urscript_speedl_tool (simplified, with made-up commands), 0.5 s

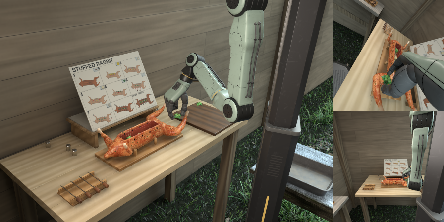R 82 701 1404, 11 99 9, -85 14 -51, 21, tips 20 29 149, 20 85 150, 8 53 83, -13 50 74. Base. Camera 839, 2 44 90, 100 -4 0

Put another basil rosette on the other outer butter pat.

speedl(in_tool([-0.083, 0.195, -0.031, 0.05, -0.08, -0.47]), a=5)
rq_move(242)
set_thumb([0.000, 0.000, 0.000])
set_index([0.000, 0.000, 0.000])
set_middle([0.000, 0.000, 0.000])
set_ring([0.000, 0.000, 0.000])
set_base([0.000, 0.000, 0.000])
